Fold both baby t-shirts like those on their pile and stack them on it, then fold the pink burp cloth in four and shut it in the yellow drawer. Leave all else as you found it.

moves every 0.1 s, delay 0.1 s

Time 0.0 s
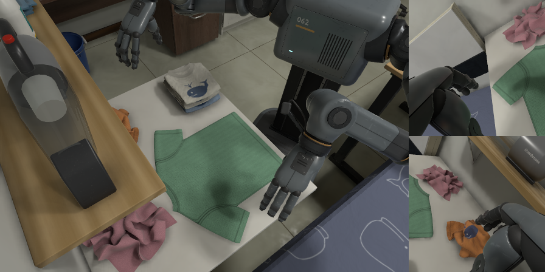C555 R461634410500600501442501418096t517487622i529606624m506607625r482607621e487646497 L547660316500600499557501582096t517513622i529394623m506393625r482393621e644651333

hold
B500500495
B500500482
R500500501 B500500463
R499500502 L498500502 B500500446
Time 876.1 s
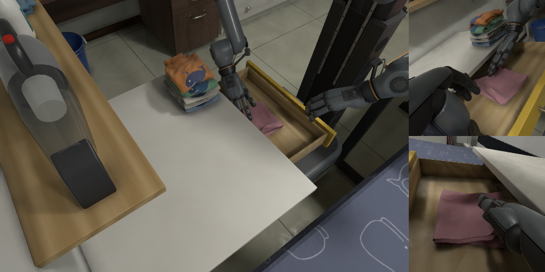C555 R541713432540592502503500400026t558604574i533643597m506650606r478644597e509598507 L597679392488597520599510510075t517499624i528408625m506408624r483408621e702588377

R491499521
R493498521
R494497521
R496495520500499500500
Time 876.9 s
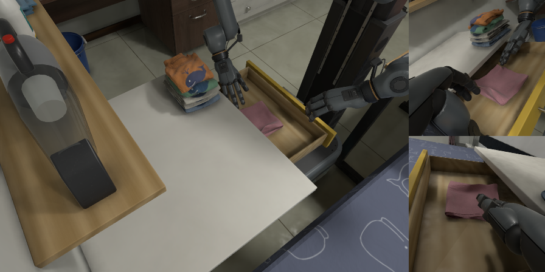C555 R535710448540592502504500400026t558604574i533643597m506650606r478644597e505588511 L597679392488597520599510510075t517499624i528408625m506408624r483408621e702588377

R506495512500499500500
R506496511
R505497508501499500500
R503498504
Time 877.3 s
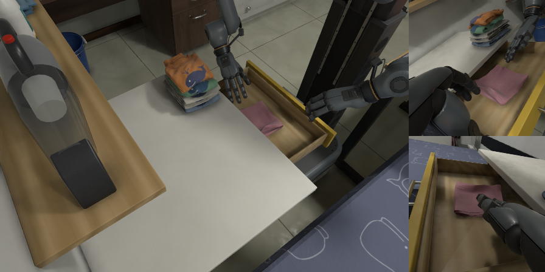C555 R538708454540592502506500400026t558604574i533643597m506650606r478644597e506586515 L597679392488597520599510510075t517499624i528408625m506408624r483408621e702587377

hold
hold
hold
R501497499498501501500
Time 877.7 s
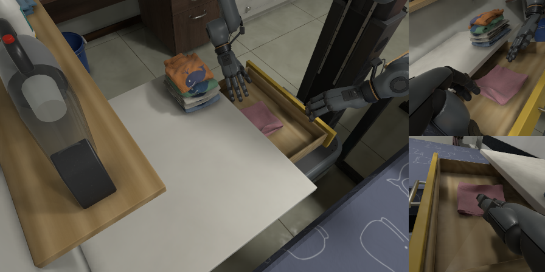C555 R539708456540592503506501400026t558604574i533643597m506650606r478644597e506585516 L597679392488597520599510510075t517499624i528408625m506408624r483408621e702587377

R501493498496503502500
R502490498494505504500
R502487498493506505500
R501486498493506506500
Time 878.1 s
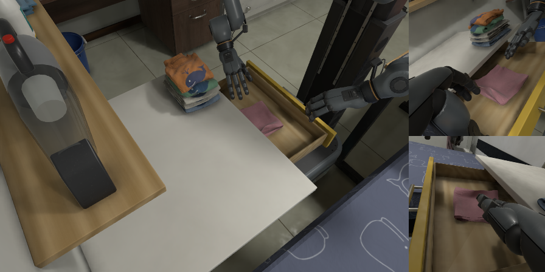C555 R539704454536593495501495400026t558604574i533643597m506650606r478644597e510586524 L597679392488597520599510510075t517499624i528408625m506408624r483408621e702587377

R501485497492506506500
R501485498492507506500
R500486498493507506500
R500490498494505506500
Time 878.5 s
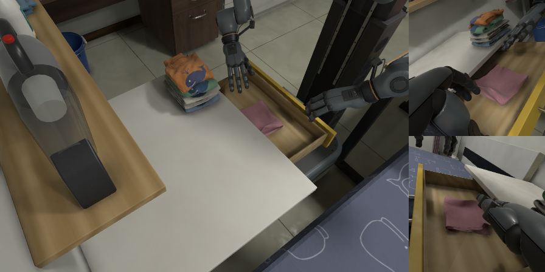C555 R540698453527595482493484402026t558604574i533643597m506650606r478644597e525590542 L597679392488597520599510510075t517499624i528408625m506408624r483408621e702587377

R500492498496504505500
R499495499498503502500
hold
hold
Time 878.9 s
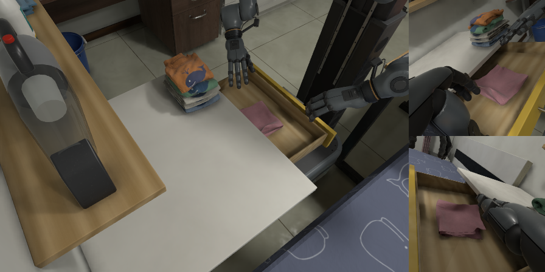C555 R539695452521595477489478403026t558604574i533643597m506650606r478644597e537594550 L597678392488597520599510510075t517499624i528408625m506408624r483408621e702587377

hold
hold
hold
R501500500
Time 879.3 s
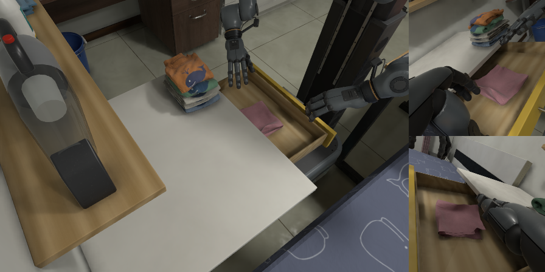C555 R539695452522595476489478403026t558604574i533643597m506650606r478644597e537594550 L597679392488597520599510510075t517499624i528408625m506408624r483408621e702587377

R501501500
hold
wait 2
Rt501499501i499493506m500500499
Rt503493507i495455522m500477515r501492508
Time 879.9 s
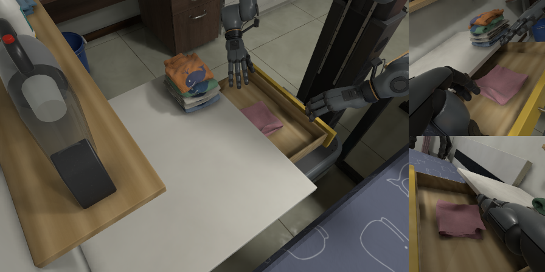C555 R540696452522595476489478403026t558603574i533642597m506649606r478644597e537594550 L597679392488597520599510510075t517499624i528408625m506408624r483408621e702587377

Rt502483516i492413505m500424515r505446524
Rt492473522i493413462m500397477r509403500
Rt479471520i497450447m500424441r507410457
Rt480476515m500470450r503452443
